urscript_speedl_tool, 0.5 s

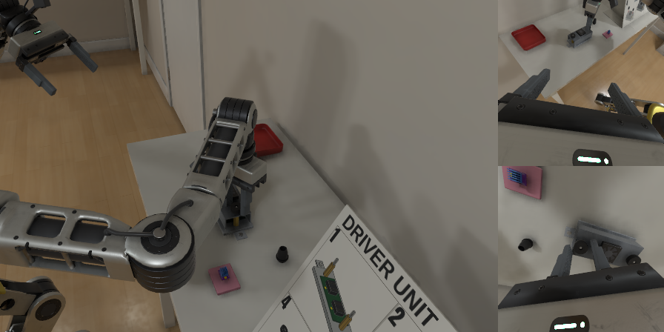R -12 584 660, 0 100 1, -79 0 61, 35. L -373 401 857, 70 63 -33, -46 5 -88, 110. Camera 1450, 1 59 81, 100 -2 0

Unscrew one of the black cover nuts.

speedl(in_tool([-0.001, 0.001, 0.005, 0.01, 0.00, 2.04]), a=5) # right
rq_move(173) # right
speedl(in_tool([0.000, 0.000, 0.000, 0.00, 0.00, 0.00]), a=5) # left
rq_move(0) # left
